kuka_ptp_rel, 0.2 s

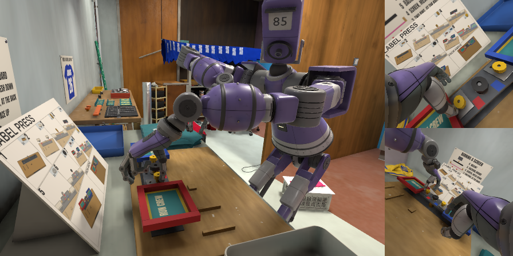R joints 148 34 -114 138 42 -80 116, 486 -40 159, 29 11 -95, 96 -2 29, 36, tips 15 21 124, 24 72 126, 6 72 126, -10 40 66. L joints 120 22 -88 55 83 -53 7, 728 91 94, 0 0 -100, -89 45 0, 63, tips 12 -6 124, 23 -84 125, 6 -84 125, -10 -40 66. Torso joints 324. Base. Camera 916 589 390, -53 -80 -29, -84 54 3

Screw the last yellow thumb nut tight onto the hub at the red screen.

R: PTP_REL {A1 0.00, A2 -0.08, A3 0.02, A4 -0.03, A5 0.03, A6 -0.04, A7 0.02}
R: GRIP(36.2)
L: PTP_REL {A1 -0.22, A2 -2.88, A3 0.71, A4 -4.83, A5 0.88, A6 -0.04, A7 -2.51}
L: GRIP(60.1)
L: SET_thumb({thumb_x -0.5, thumb_y -1.6, thumb_z 0.2})
